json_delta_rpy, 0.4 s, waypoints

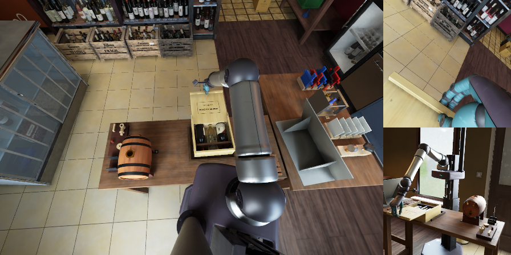R 678 244 95, -10 -4 -99, 94 33 -11, 8, tips 16 40 123, 25 63 126, 7 63 126, -10 43 56, -22 42 51. Base. Camera 5 172 940, 42 11 -90, 25 -97 0

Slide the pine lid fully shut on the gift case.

{"arm": {"position": {"x": -69.3, "y": -24.6, "z": -3.2}, "rotation": {"roll": 1.0, "pitch": -2.1, "yaw": -0.4}, "grip": 0.00, "thumb": {"thumb_x": 2.0, "thumb_y": 15.0, "thumb_z": -6.0}, "index": {"index_x": -2.5, "index_y": -12.8, "index_z": -4.3}, "middle": {"middle_x": -1.0, "middle_y": -13.7, "middle_z": -6.0}, "ring": {"ring_x": -0.2, "ring_y": 0.3, "ring_z": -0.3}, "little": {"little_x": 0.7, "little_y": -0.8, "little_z": 0.6}}, "base": {"forward": 0.3, "left": -0.1, "turn_left": 0.0}}
